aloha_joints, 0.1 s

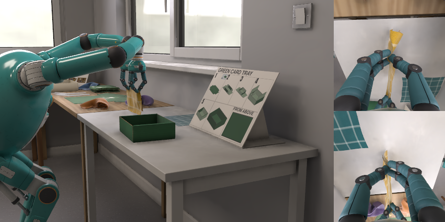R joints 130 52 -71 82 101 -101 -120, 577 -91 144, -1 0 -100, -100 -1 1, 0, tips 0 -7 145, 12 4 146, -12 2 147. L joints 147 48 -98 78 -66 89 58, 578 72 145, 0 7 -100, 100 0 0, 0, tips 0 6 147, 12 -5 147, -12 -4 148. Torso joints 272. Base. Camera 11 -1948 365, 36 92 -17, 93 -36 -1
[2.560, 0.835, -1.708, 1.369, -1.147, 1.561, 1.004, 0.00, 0.000, 0.006, 0.147, 0.012, -0.005, 0.147, -0.012, -0.004, 0.148, 2.270, 0.903, -1.244, 1.425, 1.757, -1.761, -2.092, 0.00, 0.000, -0.007, 0.145, 0.012, 0.004, 0.146, -0.012, 0.002, 0.147, 0.272, 0.000, 0.000, 0.000]

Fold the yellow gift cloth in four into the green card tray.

[2.560, 0.836, -1.708, 1.370, -1.147, 1.562, 1.004, 0.00, 0.000, -0.010, 0.139, 0.012, 0.005, 0.143, -0.012, 0.009, 0.142, 2.270, 0.904, -1.244, 1.425, 1.757, -1.762, -2.092, 0.00, 0.000, 0.005, 0.140, 0.012, -0.005, 0.142, -0.012, -0.008, 0.142, 0.272, 0.000, 0.000, 0.000]
